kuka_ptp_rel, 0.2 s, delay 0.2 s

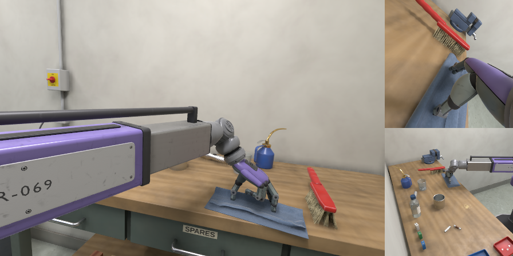R joints 26 91 168 -36 -79 77, 637 -401 15, 4 -2 -100, -16 -99 1, 93, tips 15 -10 122, 24 104 119, 6 105 123, -9 31 79, -18 32 71. Torso joints 583. Camera 70 -331 310, 96 22 -16, 23 -97 7

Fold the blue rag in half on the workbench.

PTP_REL {A1 0.96, A2 0.00, A3 -19.9, A4 0.71, A5 2.16, A6 -2.92}
GRIP(92.6)
